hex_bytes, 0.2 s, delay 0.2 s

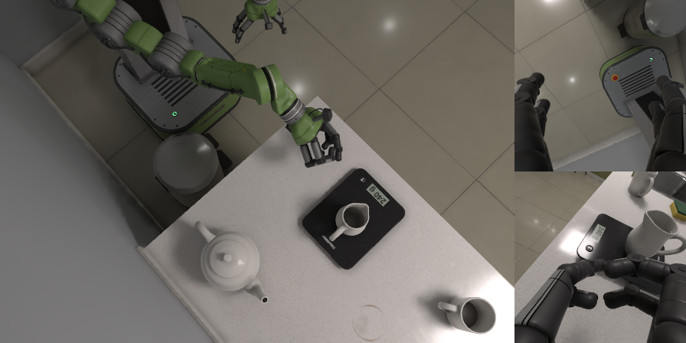R 166 1133 326, 67 53 -52, -42 -30 -86, 0, tips 0 0 147, 18 11 108, -18 11 109, -18 -11 109. L -24 1343 794, -6 99 -9, -97 -8 -24, 126, tips 18 74 147, 18 -74 147, -18 -74 147, -18 74 147. Camera 2144, -2 97 25, 100 2 0

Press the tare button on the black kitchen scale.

7C77EA821800800800FFF8008008008008008008008008008008008007FA7FB844800800800000800800800800800800800800800800800800
